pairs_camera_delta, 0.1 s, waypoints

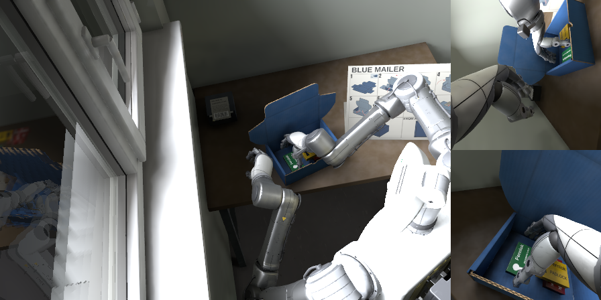R 253 24 1783, -5 62 79, -39 -74 55, 99, tips 9 -9 133, 25 106 136, 7 107 136, -11 107 132. L 92 62 1612, -43 6 90, -41 88 -25, 30, tips 15 -28 134, 25 -75 135, 6 -75 135, -11 -77 131. Base. Camera 2373, -15 -55 -82

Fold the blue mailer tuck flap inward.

R: position x=-10 y=-34 z=-61 rotation rx=-0.3 ry=-0.2 rz=-0.8 grip=+2 thumb thumb_x=+0 thumb_y=+2 thumb_z=+1 index index_x=-1 index_y=+2 index_z=+0 middle middle_x=+0 middle_y=+2 middle_z=+0 ring ring_x=+0 ring_y=+2 ring_z=+0 | L: position x=+0 y=+0 z=+0 rotation rx=-0.1 ry=-0.4 rz=+0.3 grip=+3 thumb thumb_x=+0 thumb_y=+3 thumb_z=+0 index index_x=+0 index_y=-1 index_z=+0 middle middle_x=+0 middle_y=-1 middle_z=+0 ring ring_x=+0 ring_y=+1 ring_z=+0 | base forward=-1 left=+0 turn_left=+0.0
